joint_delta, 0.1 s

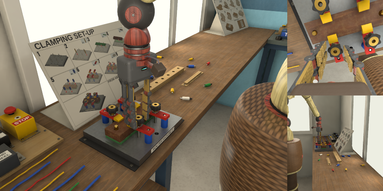R joints -35 0 39 110 0 30 43, 375 245 99, 0 0 -100, -13 -99 0, 41. Torso joints 263. Base. Camera 7 630 460, 59 -65 -49, -75 -67 -1

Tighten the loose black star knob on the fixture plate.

R500499500501500502205500 B500500500
